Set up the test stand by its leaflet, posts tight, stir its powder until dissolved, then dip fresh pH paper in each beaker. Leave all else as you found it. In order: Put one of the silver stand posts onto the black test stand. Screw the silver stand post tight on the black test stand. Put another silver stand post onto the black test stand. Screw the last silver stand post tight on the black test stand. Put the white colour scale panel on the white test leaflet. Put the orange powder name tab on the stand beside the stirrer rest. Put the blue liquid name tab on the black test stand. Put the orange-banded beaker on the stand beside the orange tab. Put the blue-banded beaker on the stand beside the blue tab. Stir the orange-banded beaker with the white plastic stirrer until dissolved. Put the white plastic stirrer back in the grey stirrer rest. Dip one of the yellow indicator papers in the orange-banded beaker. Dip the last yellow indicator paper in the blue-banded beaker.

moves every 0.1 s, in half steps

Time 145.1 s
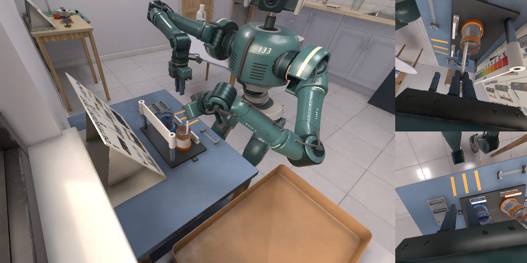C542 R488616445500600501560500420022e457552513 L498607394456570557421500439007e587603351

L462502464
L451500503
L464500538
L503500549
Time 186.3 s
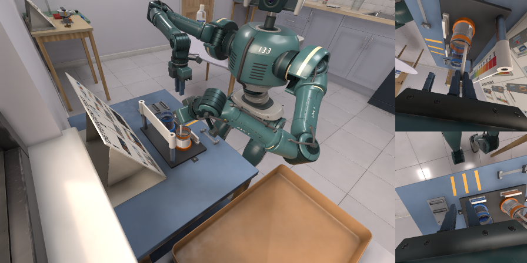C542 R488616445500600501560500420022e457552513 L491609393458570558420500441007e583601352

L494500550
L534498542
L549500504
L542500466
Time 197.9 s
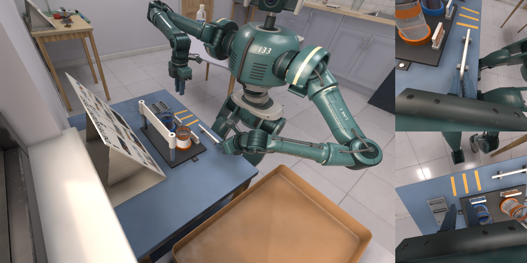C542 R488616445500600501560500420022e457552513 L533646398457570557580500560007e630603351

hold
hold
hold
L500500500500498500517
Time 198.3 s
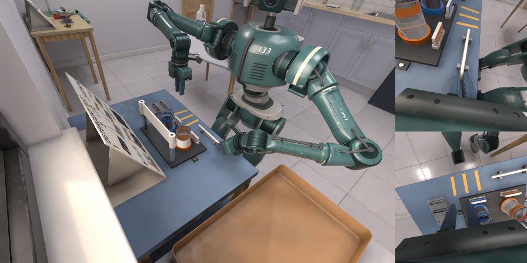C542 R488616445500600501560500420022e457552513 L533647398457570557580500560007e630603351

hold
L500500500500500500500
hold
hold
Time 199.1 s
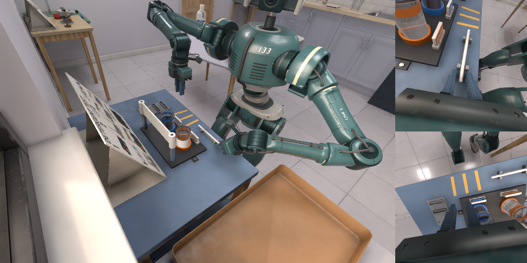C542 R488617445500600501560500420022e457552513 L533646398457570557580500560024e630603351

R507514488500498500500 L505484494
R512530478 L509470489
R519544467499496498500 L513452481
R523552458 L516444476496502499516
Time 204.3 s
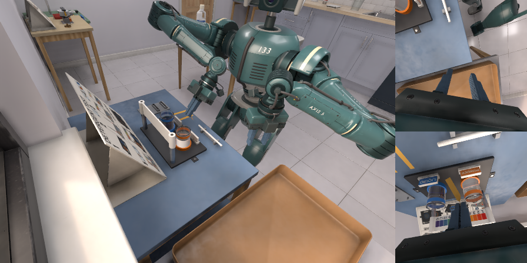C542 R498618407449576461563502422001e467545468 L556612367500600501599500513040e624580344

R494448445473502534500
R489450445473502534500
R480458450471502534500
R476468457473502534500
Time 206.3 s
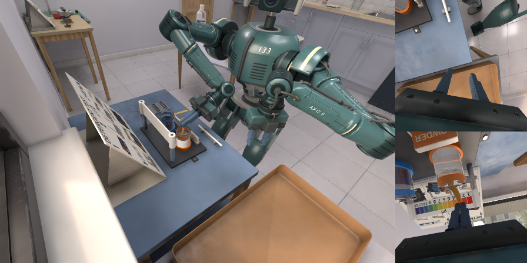C542 R493618390426538444560500420001e481549449 L556612367500600501599500513040e624580344

R502540499
R500532500
R500520500
R500512500
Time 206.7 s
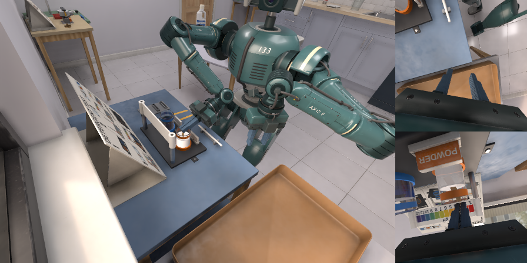C542 R493624390426538444560500420001e482554446 L556612367500600501599500513040e624580344

hold
hold
hold
hold
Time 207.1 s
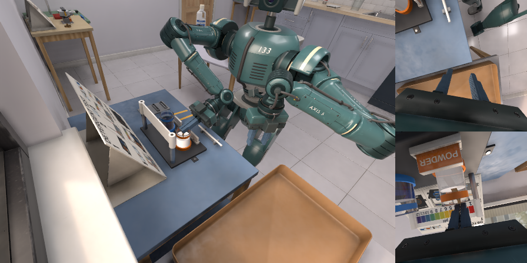C542 R493624390426538444560500420001e482554446 L556612367500600501599500513040e624580344

hold
hold
hold
hold
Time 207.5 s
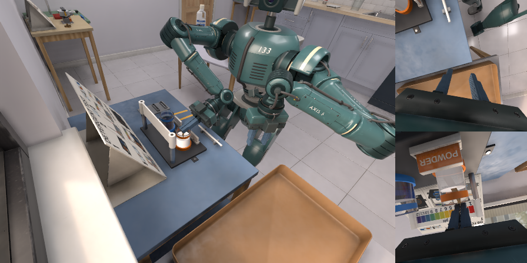C542 R493624390426538444560500420001e482554446 L556612367500600501599500513040e624580344

hold
R500490500
R500476500
R501456502
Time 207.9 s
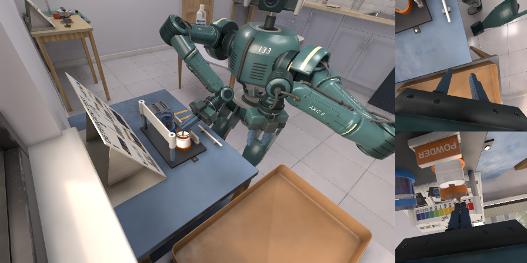C542 R493621390426538444560500420001e482552447 L556612367500600501599500513040e624580344

R500440500
R500434500
R501440502502500499500
R501466516508500491500
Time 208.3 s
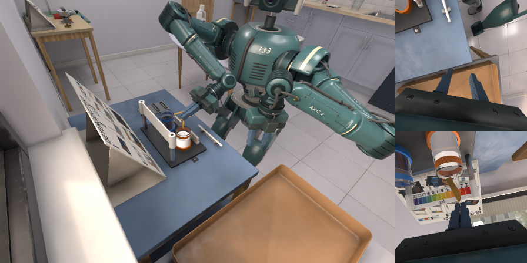C542 R493608391427540445560500420001e481543452 L556612367500600501599500513040e624580344

R502496533515500481500
R501522546523500472500
R501538552529498466500
R504546553531498463500
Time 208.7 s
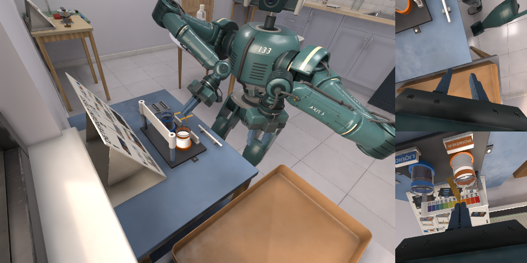C542 R493613401439564454561502421001e473542462 L556612367500600501599500513040e624580344

R505548551531500463500
R507548550533500463500
R507548550532498461500
R506548548530498461500
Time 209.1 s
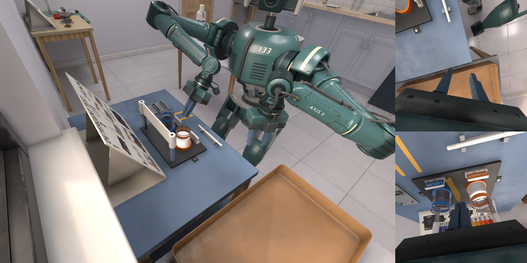C542 R495624413461588472563503422001e465546473 L556612367500600501599500513040e624580344

R506548548530498461500
R506548548530498461500
R508548548530498461500
R507548544528498462500
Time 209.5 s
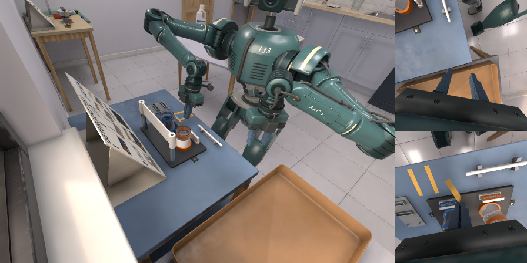C542 R497634423489599493565501424001e459555482 L556612367500600501599500513040e624580344

R509548541527498465500
R506542532523498472500
R504538520515498481500
R501534510508500491500
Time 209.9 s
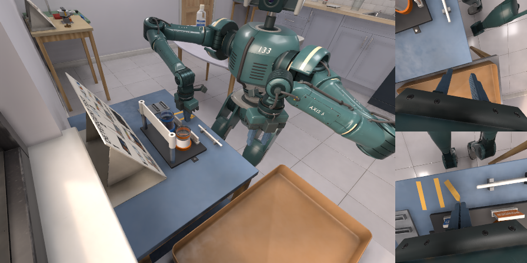C542 R498643429508599507566500425001e456563486 L556612367500600501599500513040e624580344

R501530504
R500526500
R500520500e502504493
R500514500
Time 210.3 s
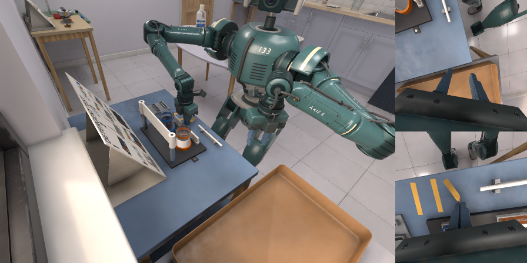C542 R498649429508599508566500424001e456566484 L556612367500600501599500513040e624580344

R500508500
hold
hold
hold
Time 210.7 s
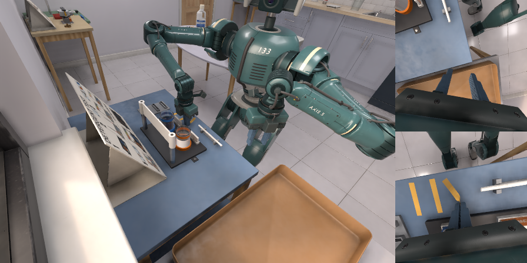C542 R498649429508599508565500424001e456566484 L556612367500600501599500513040e624581344

R500500500500500500521
hold
hold
hold
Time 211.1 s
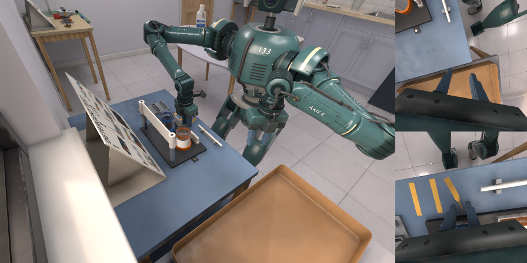C542 R498649429508599508565500424022e456566484 L556612367500600501599500513040e624581344

hold
hold
R500496500
R500488500
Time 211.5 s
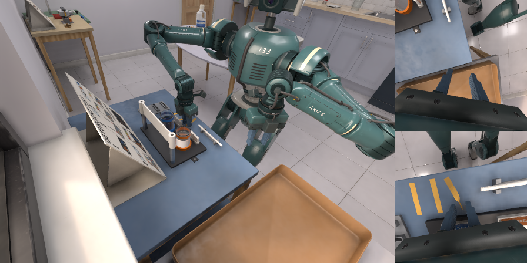C542 R498649429508599508565500424022e456566484 L556612367500600501599500513040e624581344

R500474500
R500460500
R494456506
R485458519497504503500
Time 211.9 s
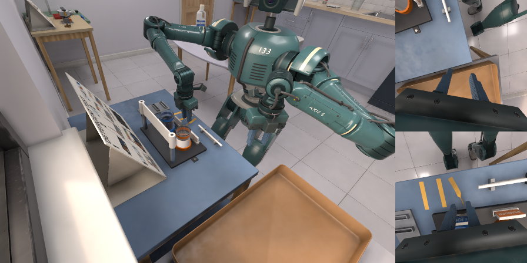C542 R497640430508599507565500424022e456562487 L556612366500600501599500513040e624581344

R475468533494508508500
R467486542492510509500
R467500537494510508500
R477506526496506507500e498492534
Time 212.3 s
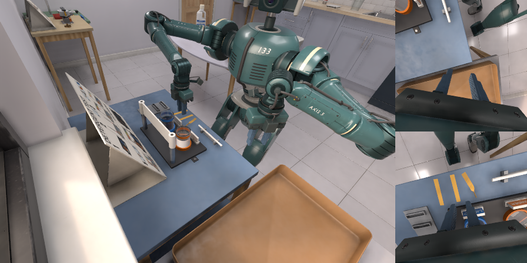C542 R490638438502600501560500420022e454560499 L556612367500600501599500513040e624581344

R488504514497504505500e500492519
hold
hold
hold
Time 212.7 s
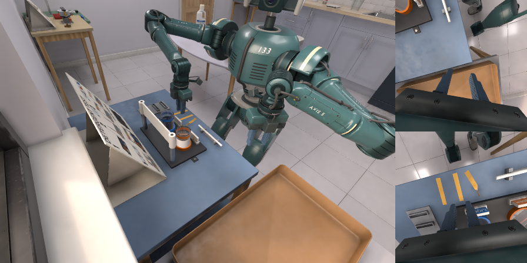C542 R489638439500600500559500419022e454559502 L556612367500600501599500513040e624580344

hold
hold
hold
hold
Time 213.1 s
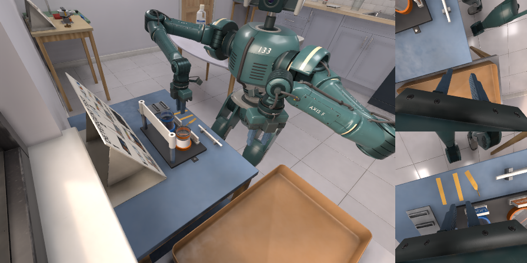C542 R489638439500600501559500419022e454559502 L556612367500600501599500513040e624580344

R498522501
R498542499
R500546500
R500538500
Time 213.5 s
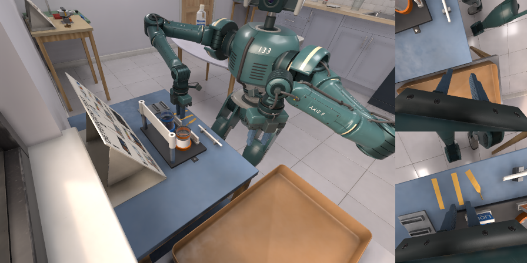C542 R489646439501600501559500419022e454563500 L556612367500600501599500513040e624580344

R500528500
R500522500
R499514498
R500510500
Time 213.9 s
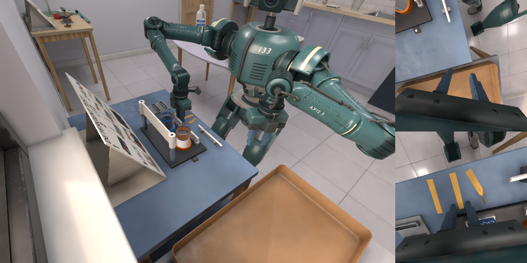C542 R489650439500600501559500419022e454566499 L556612367500600501599500513040e624580344

hold
hold
R500506500500500500478
hold
